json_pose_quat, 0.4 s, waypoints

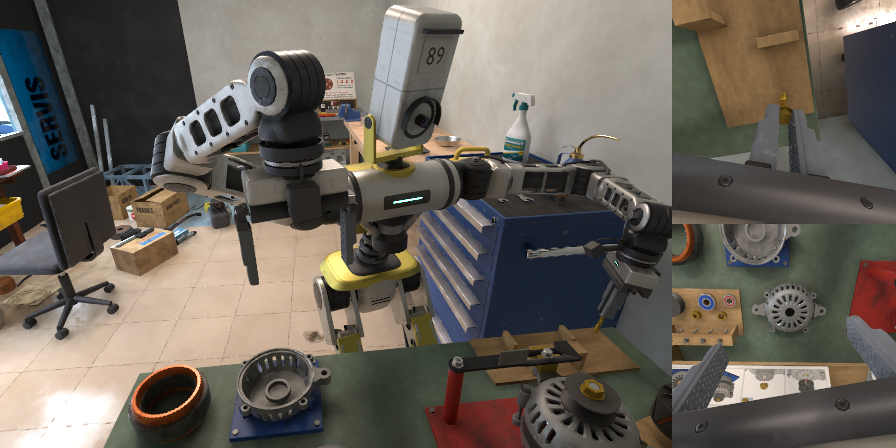R 401 -319 359, 0 0 -100, 0 100 0, 110. L 392 326 88, -6 -14 -99, -79 61 -4, 11. Base. Camera 786 -406 594, -86 30 -42, 34 94 -3
{"right": {"position": [0.401, -0.319, 0.359], "rotation": [0.000, 0.000, 1.000, 0.001], "gripper": 0.110}, "left": {"position": [0.392, 0.326, 0.088], "rotation": [0.056, 0.437, -0.896, 0.050], "gripper": 0.011}, "base": [0.000, 0.000, 0.000]}

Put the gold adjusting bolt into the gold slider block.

{"left": {"position": [0.427, 0.281, 0.110], "rotation": [0.235, 0.448, -0.837, 0.208], "gripper": 0.000}}
